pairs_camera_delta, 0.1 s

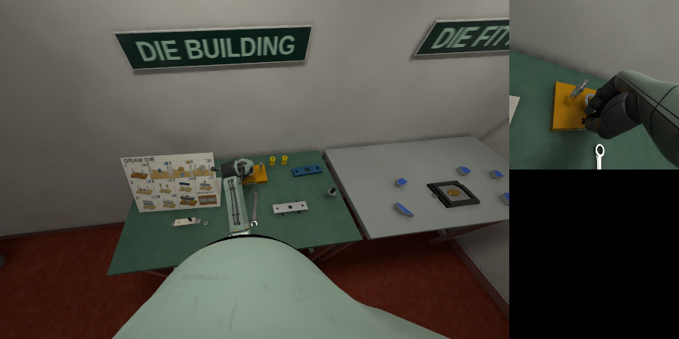R -62 36 928, 2 58 81, 38 -76 53, 3, tips 20 44 148, 31 66 150, 8 67 150, -14 51 67. Base. Head -6 52. Camera 846, 0 -61 -79

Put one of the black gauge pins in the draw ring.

position x=+10 y=-5 z=+19 rotation rx=+0.6 ry=+0.9 rz=+1.1 grip=-3 thumb thumb_x=+1 thumb_y=+9 thumb_z=-2 index index_x=-1 index_y=-5 index_z=-2 middle middle_x=+0 middle_y=-5 middle_z=-2 ring ring_x=+0 ring_y=+0 ring_z=+1
